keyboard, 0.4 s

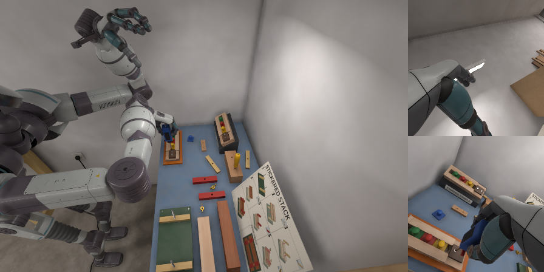R -225 746 793, 0 100 0, 100 0 8, 36, tips 21 28 153, 33 84 154, 9 85 154. L -206 206 610, 75 54 -38, -42 83 36, 119, tips 21 14 152, 30 -130 154, 6 -130 154. Base. Camera 962, -1 70 71, 100 1 0

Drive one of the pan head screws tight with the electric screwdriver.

R> d1 f1 x15
